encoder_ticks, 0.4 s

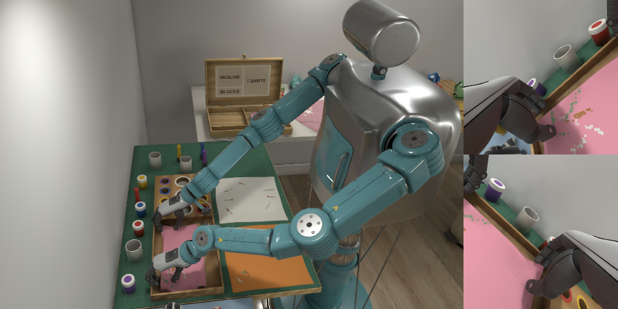R joints 63 -11 -75 23 16 -38 62, 650 -12 796, 12 0 -99, 99 0 12, 34, tips 15 23 124, 21 71 125, 4 72 125. L joints 64 20 -83 51 30 -35 59, 662 190 799, 12 0 -99, -99 0 -12, 34, tips 15 -22 125, 21 -71 126, 4 -71 126. Torso joints 345. Base. Camera 598 814 1696, -15 -80 -59, -99 15 4
2762,1924,1192,2311,2233,1614,2756,34,15,23,124,21,71,125,4,72,125,2775,2281,1101,2625,2384,1645,2716,34,15,-22,125,21,-71,126,4,-71,126,345,0,0,2048

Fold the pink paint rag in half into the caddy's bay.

2772,1963,1138,2393,2264,1573,2791,34,15,22,124,21,71,125,4,72,125,2779,2296,1103,2659,2381,1625,2722,34,15,-22,125,21,-71,126,4,-71,126,345,0,0,2048
